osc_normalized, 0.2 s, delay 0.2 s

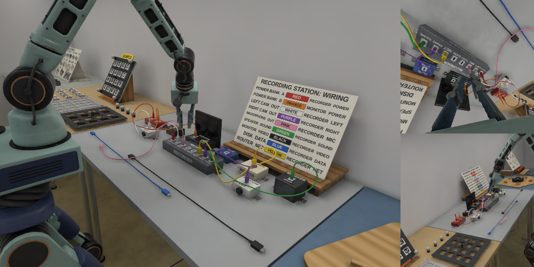R 537 14 158, 27 33 -91, -77 64 0, 20. Base. Camera -103 -822 533, 61 70 -37, 76 -64 3

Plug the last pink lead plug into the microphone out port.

[-0.123, 0.130, 0.022, -0.094, 0.150, -0.317, 0.12, 0.000, 0.000, 0.000]
